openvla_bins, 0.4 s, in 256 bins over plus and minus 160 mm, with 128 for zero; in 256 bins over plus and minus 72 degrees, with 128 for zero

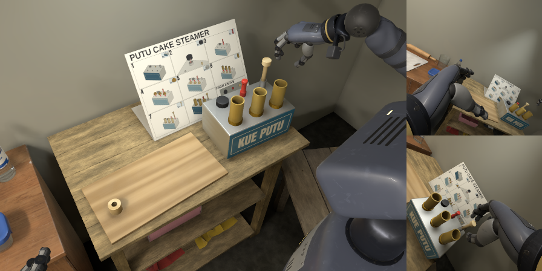R 241 -216 926, -11 44 89, -85 -50 15, 39, tips 14 20 124, 23 74 125, 6 73 125, -10 40 66, -21 39 59. L -168 193 439, 36 -44 82, 89 43 -16, 96, tips 15 12 123, 21 -106 124, 4 -106 125, -13 -107 122, -28 -104 102. Camera 859, 2 -66 -75

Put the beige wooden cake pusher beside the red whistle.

done
